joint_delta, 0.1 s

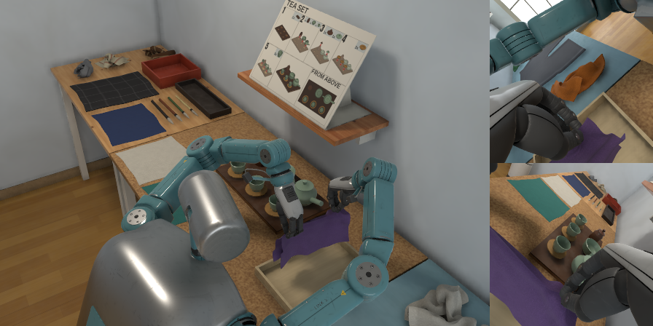R joints 126 14 -69 55 110 -88 -36, 651 -36 190, -1 -1 -100, 10 99 -1, 0, tips 14 48 121, 20 55 124, 3 51 124. L joints 128 23 -69 99 117 -78 -13, 475 -11 189, 0 1 -100, 11 99 1, 0, tips 17 -47 121, 21 -60 125, 4 -54 125. Torso joints 57. Base. Camera -199 -670 1098, 50 63 -59, 79 -62 1

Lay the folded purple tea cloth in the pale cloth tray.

R500499500499499500499500t504516492i500490496m501494497 L500501500501500501501500t501485493i499513495m501508496 B500501500
